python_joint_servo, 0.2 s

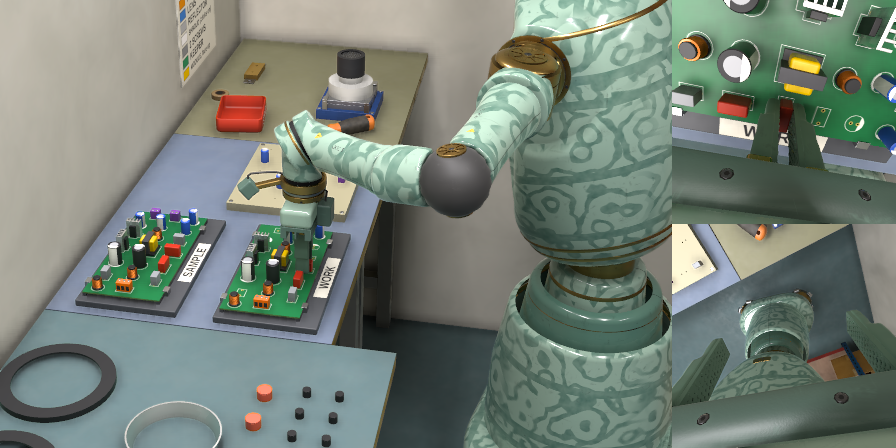R joints 145 36 -89 113 -94 123 -142, 401 -130 301, 0 0 -100, 0 -100 0, 110. L joints 111 95 -105 122 114 -98 69, 389 447 18, 0 0 -100, 20 -98 0, 10. Torso joints 179. Base. Camera -228 1787 953, 33 -80 -51, -92 -39 1
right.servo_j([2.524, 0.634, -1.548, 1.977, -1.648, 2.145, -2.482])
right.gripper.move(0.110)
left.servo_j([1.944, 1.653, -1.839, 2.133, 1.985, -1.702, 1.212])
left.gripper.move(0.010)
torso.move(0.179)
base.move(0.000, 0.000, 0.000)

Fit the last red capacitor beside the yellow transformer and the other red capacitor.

right.servo_j([2.524, 0.633, -1.548, 1.975, -1.648, 2.145, -2.482])
left.servo_j([1.942, 1.653, -1.843, 2.131, 1.980, -1.693, 1.207])
left.gripper.move(0.000)
